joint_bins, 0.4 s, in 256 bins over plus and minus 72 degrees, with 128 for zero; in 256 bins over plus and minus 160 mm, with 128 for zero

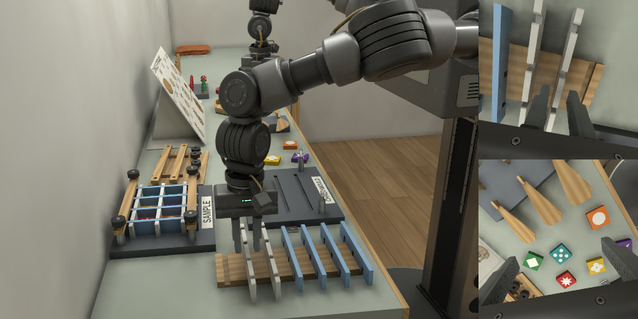R joints 121 44 -123 125 -69 12 107, 440 -309 924, 0 0 -100, -87 50 0, 110. L joints 101 31 -126 73 -63 17 39, 613 348 819, 0 0 -100, 100 -8 0, 24. Torso joints 663. Base. Camera 735 1076 1304, -14 -91 -39, -98 17 -4

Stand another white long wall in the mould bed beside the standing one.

128 128 128 128 128 128 128 255 125 128 128 126 130 127 128 56 128 128 128 128
